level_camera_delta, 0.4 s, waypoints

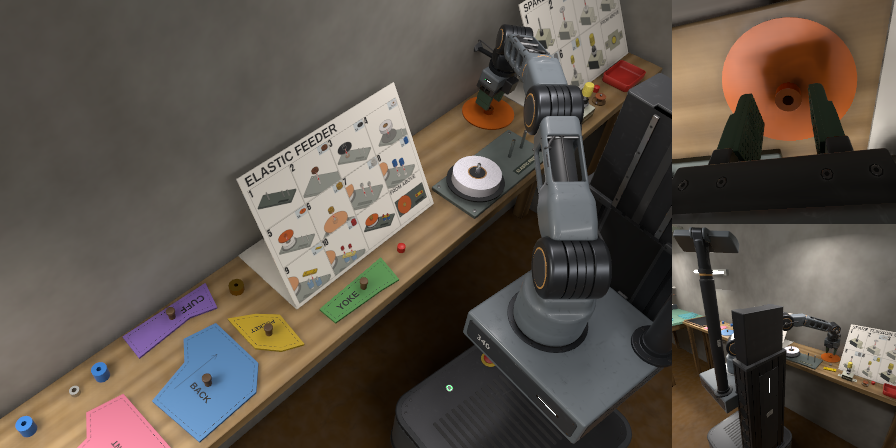R 400 1058 1358, -12 99 11, 72 1 69, 42. Base. Camera 1906, 0 75 66, 100 0 0

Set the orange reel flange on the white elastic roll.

R500527503501500500500 B500500500
